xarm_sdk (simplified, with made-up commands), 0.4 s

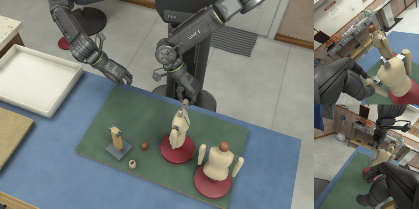R 433 -191 245, -29 11 -95, 34 94 0, 37, tips 13 15 104, 20 64 105, 5 64 105, -9 33 55, -18 33 50. L 502 56 254, 10 -3 -99, -27 -96 0, 10, tips 12 -23 104, 13 -51 105, 5 -38 53, -8 -35 47, -18 -35 43. Base. Camera 1164 92 1149, -57 -12 -81, -20 98 0
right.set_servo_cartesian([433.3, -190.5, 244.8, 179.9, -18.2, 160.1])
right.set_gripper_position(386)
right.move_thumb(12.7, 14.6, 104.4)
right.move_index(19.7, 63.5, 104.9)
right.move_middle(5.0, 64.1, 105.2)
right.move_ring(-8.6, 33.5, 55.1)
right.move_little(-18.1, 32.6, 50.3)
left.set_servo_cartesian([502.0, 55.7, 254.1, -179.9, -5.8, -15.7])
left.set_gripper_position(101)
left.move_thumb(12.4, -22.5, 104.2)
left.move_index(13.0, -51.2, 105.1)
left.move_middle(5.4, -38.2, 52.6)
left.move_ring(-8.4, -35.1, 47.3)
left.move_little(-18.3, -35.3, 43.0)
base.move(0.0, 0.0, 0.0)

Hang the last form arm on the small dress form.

right.set_servo_cartesian([433.2, -190.4, 244.8, 179.9, -18.2, 160.1])
right.move_thumb(12.6, 14.2, 104.4)
right.move_index(19.8, 63.6, 104.9)
right.move_middle(4.9, 64.2, 105.2)
right.move_ring(-8.6, 33.6, 55.1)
right.move_little(-17.9, 32.5, 50.3)
left.set_servo_cartesian([502.1, 56.3, 241.3, -180.1, -3.1, -15.7])
left.set_gripper_position(0)
left.move_thumb(14.3, -40.4, 98.3)
left.move_index(15.8, -34.7, 99.2)
left.move_middle(5.3, -37.7, 53.3)
left.move_ring(-8.5, -34.9, 47.9)
left.move_little(-18.1, -35.4, 43.0)
base.move(-0.2, -0.2, 0.0)
